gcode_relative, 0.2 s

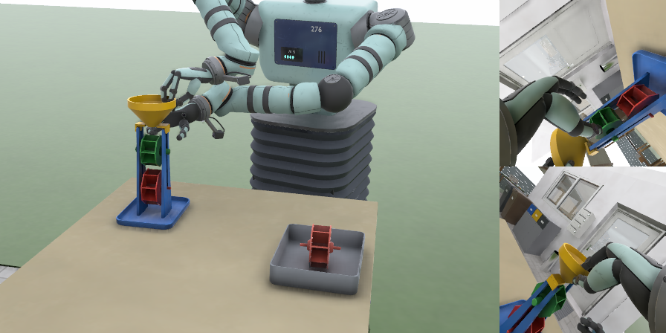R 634 -104 1051, 50 -27 -83, 61 -56 55, 0, tips 12 33 103, 18 42 105, 3 45 105. L 583 -153 961, 92 27 -27, -28 96 0, 52, tips 13 -6 105, 18 -71 105, 3 -71 105. Base. Camera 1793 647 1366, -86 -41 -31, -44 90 3

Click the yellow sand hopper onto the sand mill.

T1 G91 G1 X0.0 Y0.4 Z-0.9
T1 M100 (thumb) 2.6 2.8 -5.8
T1 M100 (index) -0.9 -3.3 -3.1
T1 M100 (middle) 0.1 -2.2 -2.0
T2 G91 G1 X0.0 Y0.0 Z0.0 A0.0 B0.0 C0.0 S52.4
